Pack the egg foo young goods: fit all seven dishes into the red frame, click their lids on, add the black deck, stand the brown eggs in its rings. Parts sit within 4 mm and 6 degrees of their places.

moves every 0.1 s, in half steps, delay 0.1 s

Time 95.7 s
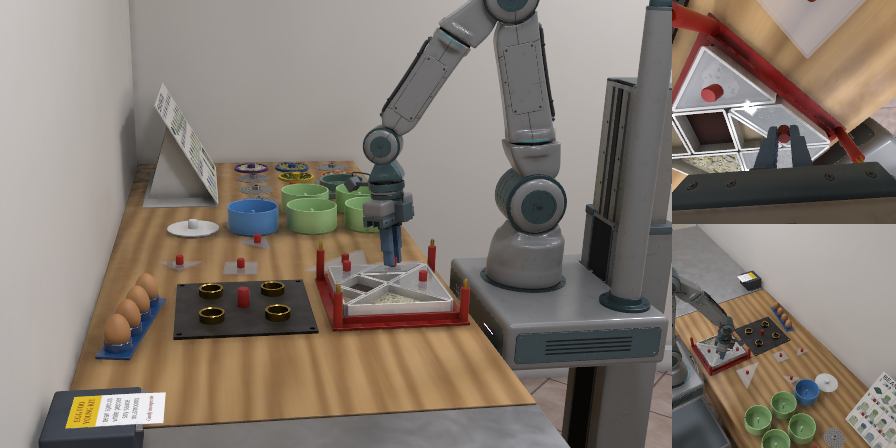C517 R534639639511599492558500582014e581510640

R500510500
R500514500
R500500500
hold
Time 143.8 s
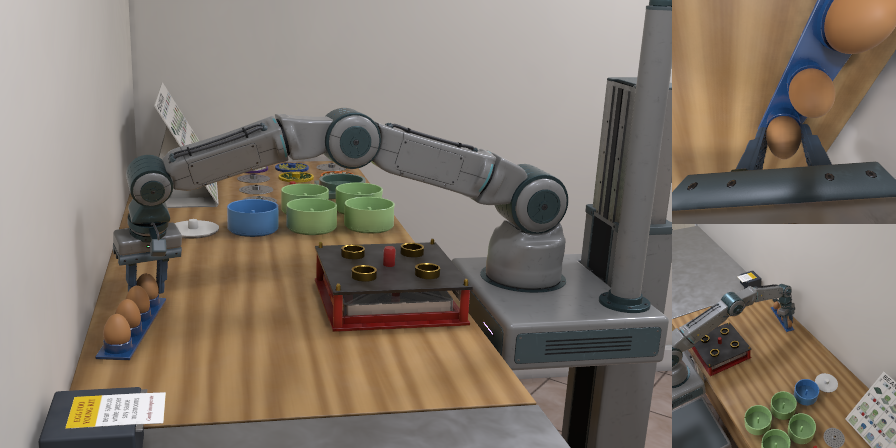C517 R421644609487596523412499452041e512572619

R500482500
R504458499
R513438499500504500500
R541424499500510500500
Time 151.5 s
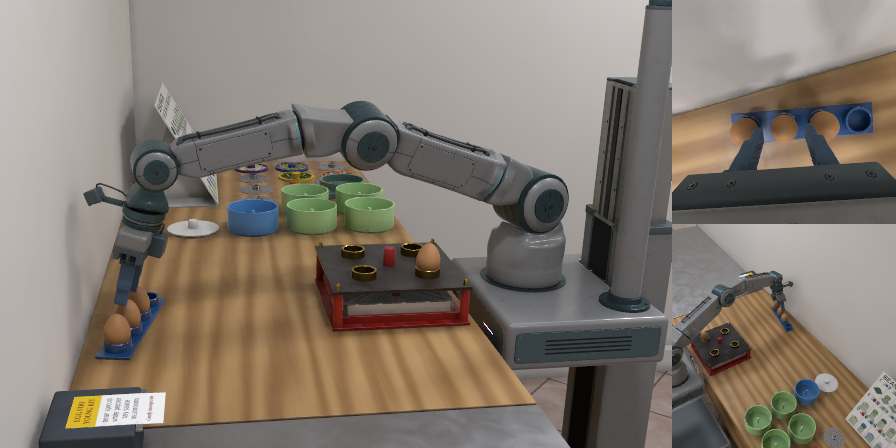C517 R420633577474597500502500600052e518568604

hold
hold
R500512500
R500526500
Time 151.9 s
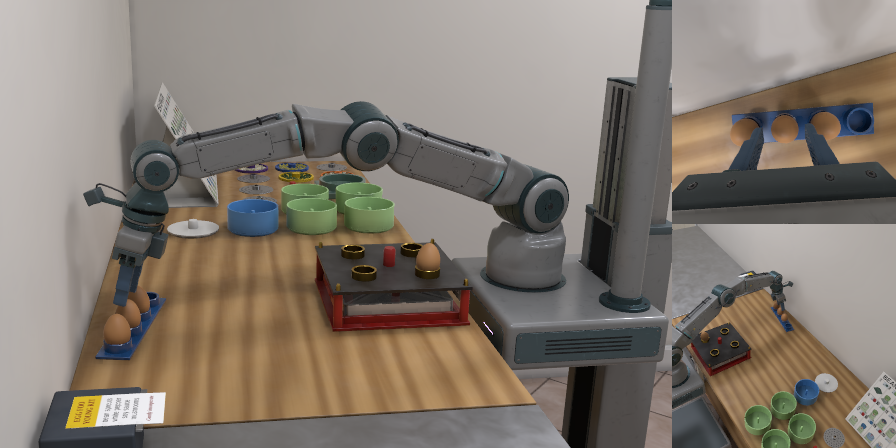C517 R420634577474596500502500600052e518569604

R500540500
R500542500
R500536500
R500524500
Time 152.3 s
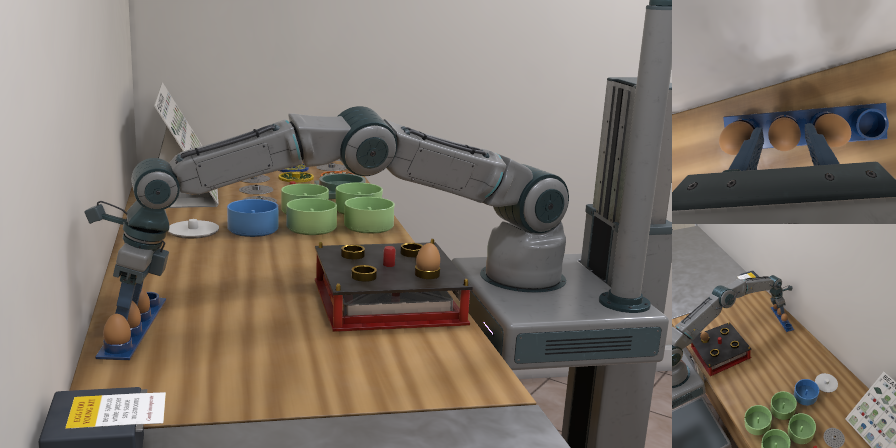C517 R420642577474596500502500600052e518571603

R500512500500498502500
R500504500500498502497
R500500500500500500500
R500498500500500500497
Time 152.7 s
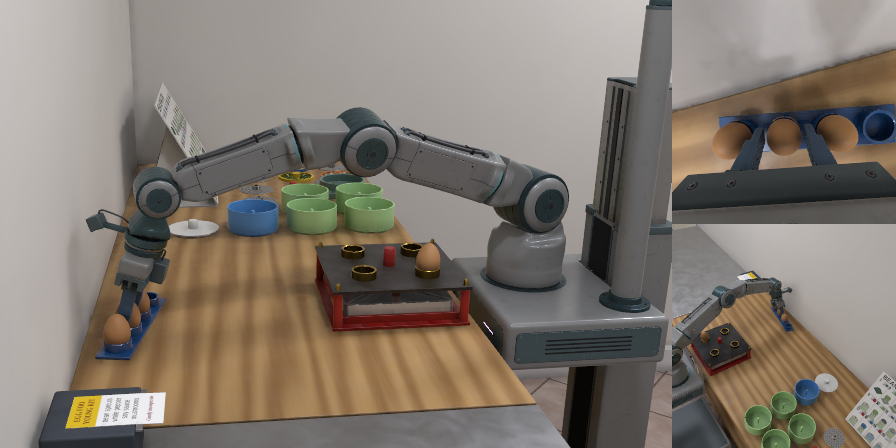C517 R420644577473596500502500600049e518571603

hold
R500498500500500500497
hold
R500502500500500500497
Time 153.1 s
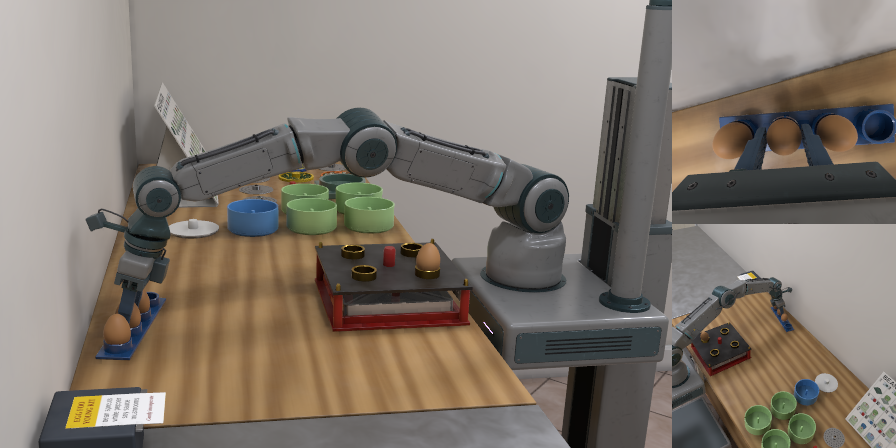C517 R419644577473596500502500600043e518571603

hold
R500500500
R500494500
R500484500
R504460501
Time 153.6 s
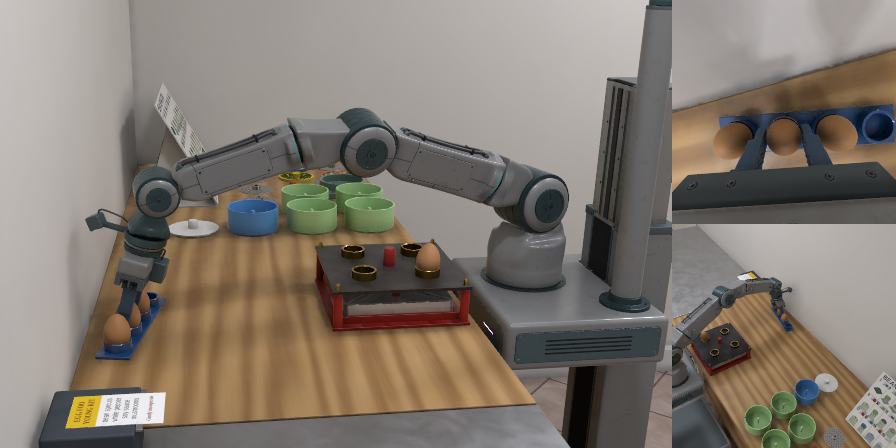C517 R419643577473596500501500600042e518571603

R510438502
R531424507500502500500
R556422515
R583430522500502500500
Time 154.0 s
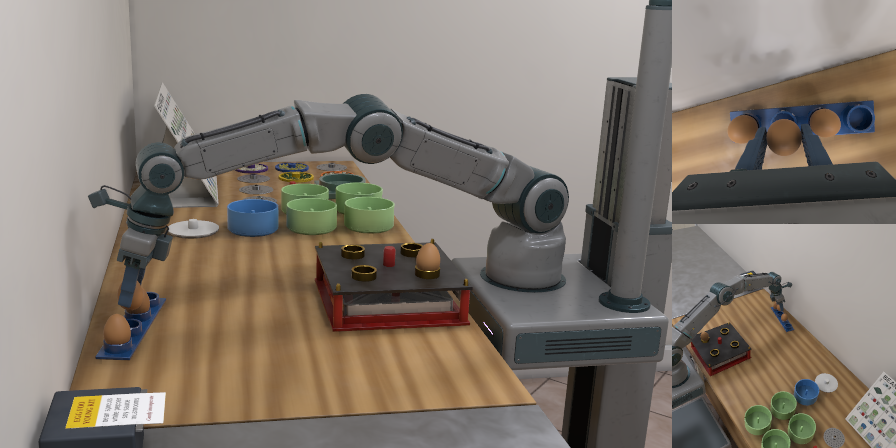C517 R424630578473596500502500600042e525556604

R603446526
R614468531500502498500
R616486531500504498500
R616496531e589426515
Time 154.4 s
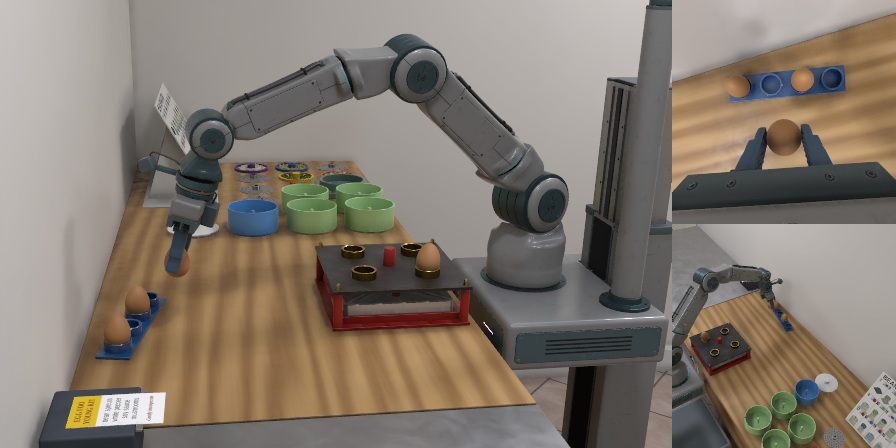C517 R447620584473596500504501600042e545533608

R616498531500502498500
R618500530500502498500
R616500531500504498500
R616500530
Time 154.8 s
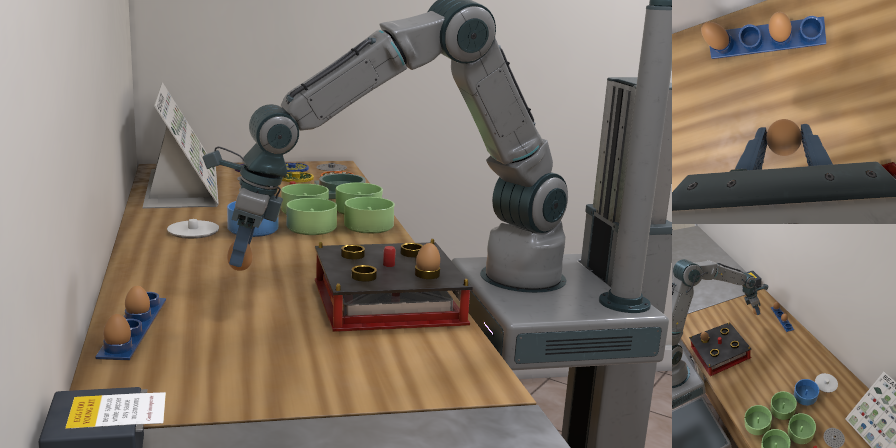C517 R469620590473596500505501600042e559522612

R614500531
R614500531502502500500
R614500531502504500500
R612500529500504498500
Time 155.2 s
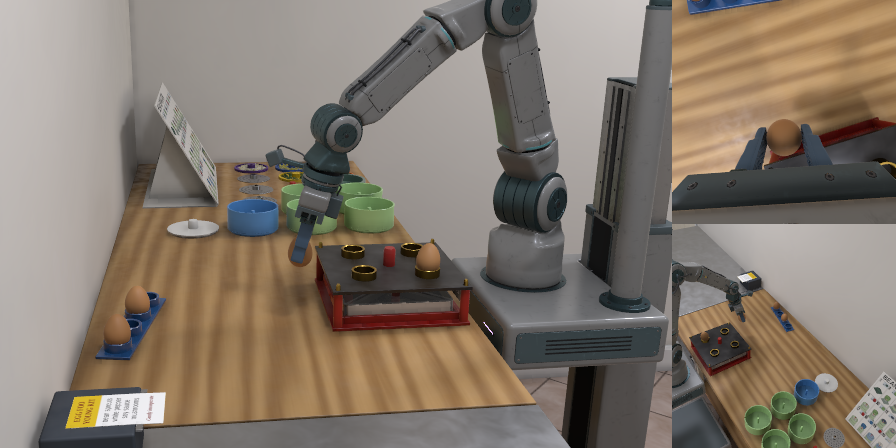C517 R497620597473596501507501600042e581511625

R603500526
R577500520
R550502514
R523508506
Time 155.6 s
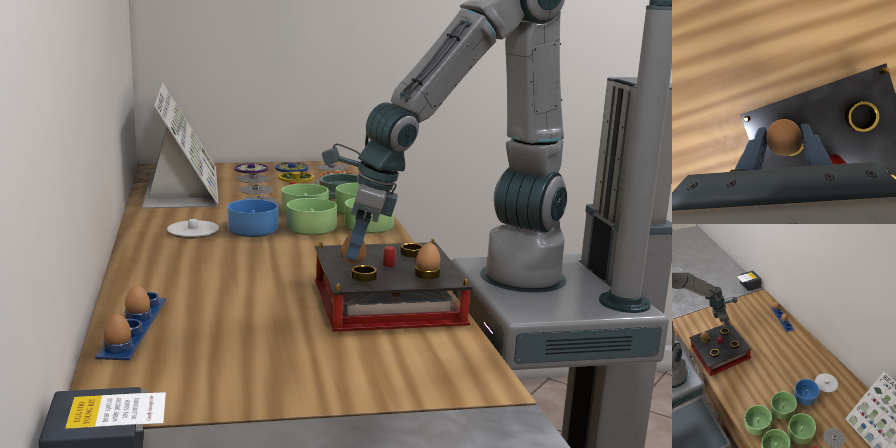C517 R517620602473596501508501600042e592509637

R508512502
R502510500
hold
hold
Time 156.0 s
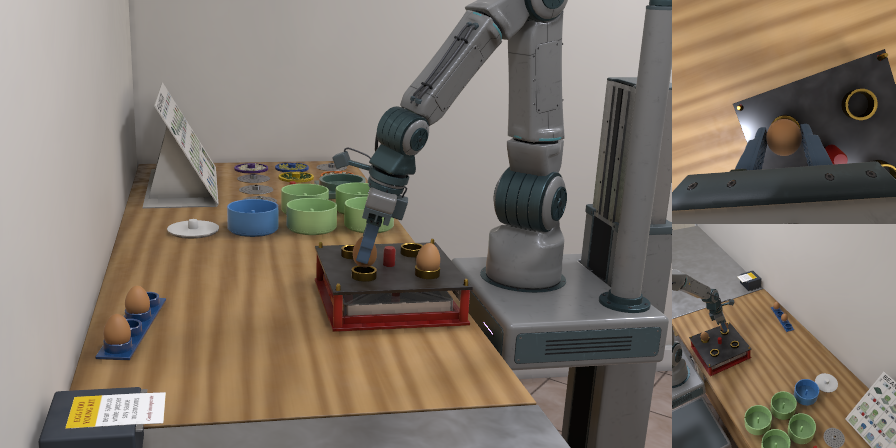C517 R519622603474596502509501600042e592509637

hold
R498500500
R498502500
R500506500
R500508502
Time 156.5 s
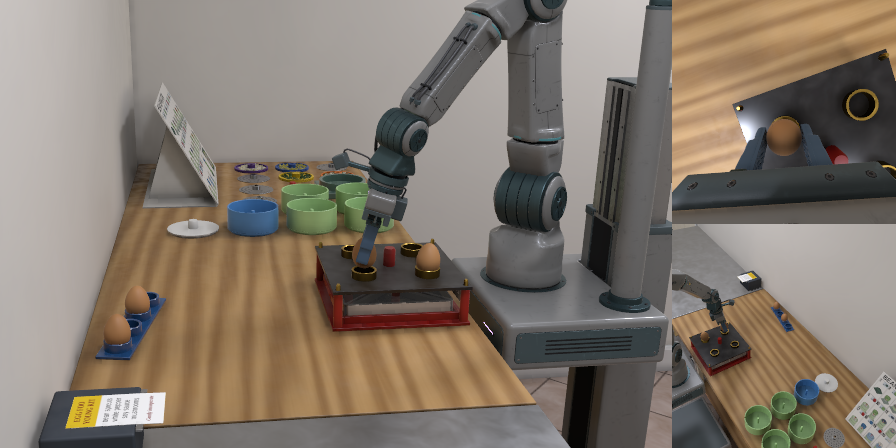C517 R519623603474596502509500600042e592509636

R500508502
R500508500
R500508498
R500508500
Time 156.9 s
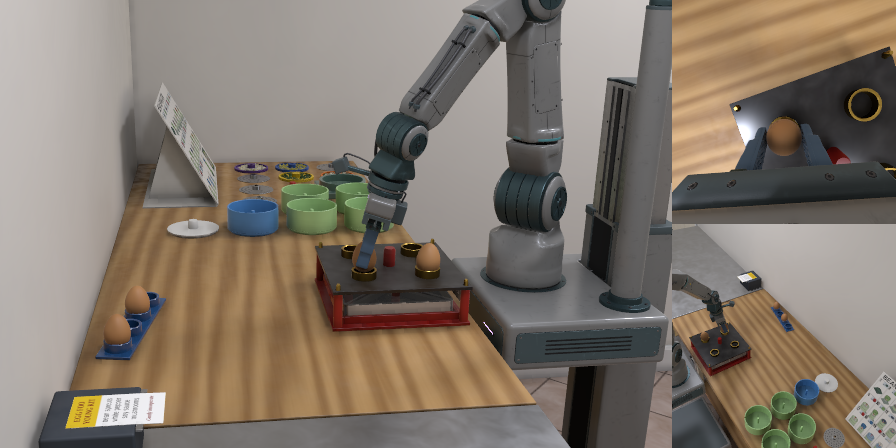C517 R519625603474596502509501600042e590509635

R500508500
R500508500
R500506500
hold
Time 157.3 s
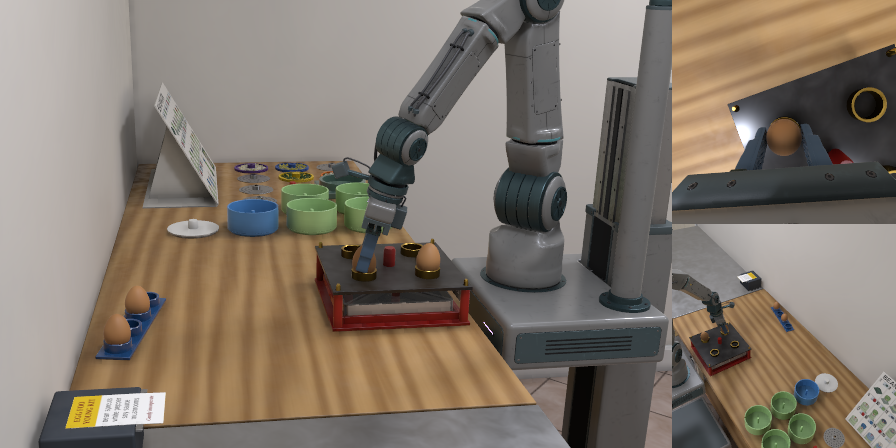C517 R519626603474596502509500600042e590509634

R500502500
hold
hold
R500500500
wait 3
R500500500500500500510
hold
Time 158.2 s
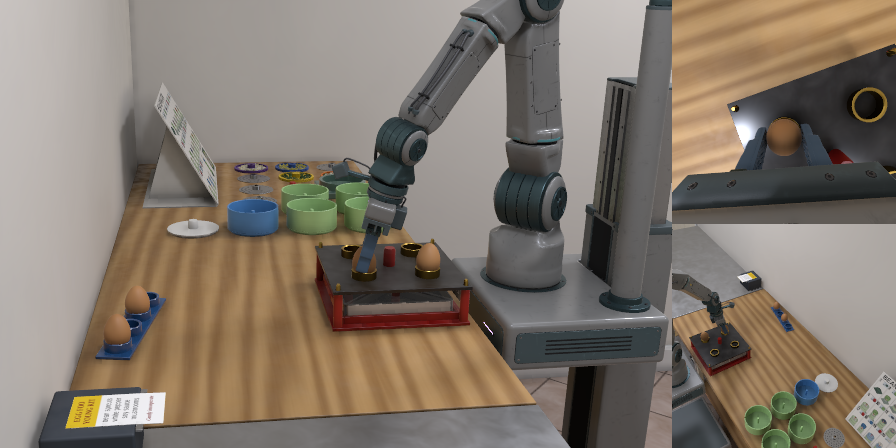C517 R519626603474596502509500600047e590509634

hold
hold
R500496500
R500486500
R500470500
